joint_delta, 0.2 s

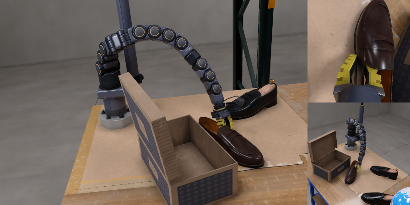R joints -32 21 -33 17 -14 9 -113, 268 459 46, 48 21 -85, 63 -75 18, 2. Camera 1314 225 741, -89 -3 -45, 2 99 -11

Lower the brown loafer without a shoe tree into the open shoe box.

R499500501501501499498498
